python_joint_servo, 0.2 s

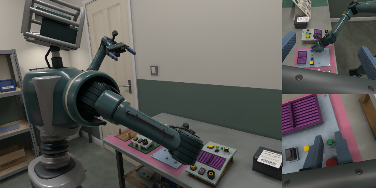R joints 42 53 -74 103 9 -54 -102, 531 -264 32, 73 -6 -69, -8 -100 0, 21. L joints 80 32 -30 94 -62 87 -35, 424 65 541, -7 -90 -43, -97 17 -19, 110. Torso joints 448. Base. Camera -222 -725 547, 67 71 -22, 71 -70 -7
right.servo_j([0.732, 0.923, -1.300, 1.805, 0.153, -0.951, -1.780])
right.gripper.move(0.021)
left.servo_j([1.404, 0.552, -0.531, 1.642, -1.078, 1.524, -0.605])
left.gripper.move(0.110)
torso.move(0.448)
base.move(0.000, 0.000, 0.000)

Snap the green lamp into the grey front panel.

right.gripper.move(0.000)
